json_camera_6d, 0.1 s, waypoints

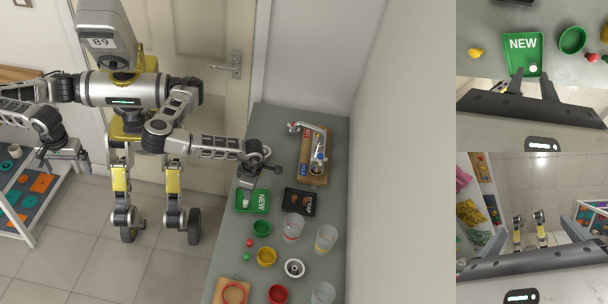R -475 53 1184, -2 66 75, -100 -4 1, 110. L 74 136 1349, -1 66 75, -33 71 -62, 34. Camera 1190, 2 -66 -75
{"right": {"position": [-0.475, 0.053, 1.184], "rotation": [-0.033, 0.751, -0.660, -0.999, -0.036, 0.008], "gripper": 0.110}, "left": {"position": [0.074, 0.136, 1.349], "rotation": [0.942, 0.259, -0.212, -0.335, 0.706, -0.624], "gripper": 0.034}}

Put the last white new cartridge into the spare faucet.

{"right": {"position": [-0.474, 0.053, 1.184], "rotation": [-0.039, 0.750, -0.660, -0.999, -0.041, 0.013], "gripper": 0.110}, "left": {"position": [0.063, 0.141, 1.353], "rotation": [0.942, 0.263, -0.207, -0.334, 0.707, -0.624], "gripper": 0.034}}
